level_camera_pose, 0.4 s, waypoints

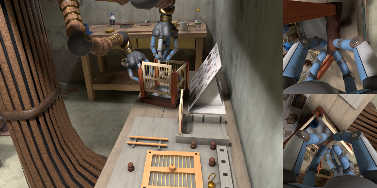R 88 394 1227, -10 99 -9, -92 -6 40, 31, tips 0 -25 179, 25 0 179, 0 26 178, -26 0 179. L -11 567 1361, 44 86 -26, -88 36 -30, 31, tips 0 26 179, 25 0 179, 0 -25 179, -25 0 178. Camera 673, -3 44 90, 100 7 0
R522598557490599491408494540031t500500500i500500500m500500500r500500500 L497642590544586474412536470031t500500500i500500500m500500500r500500500

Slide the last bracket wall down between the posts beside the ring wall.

R535599556489598484401488493032i500500501r500500499 L497642590544586474412536470032
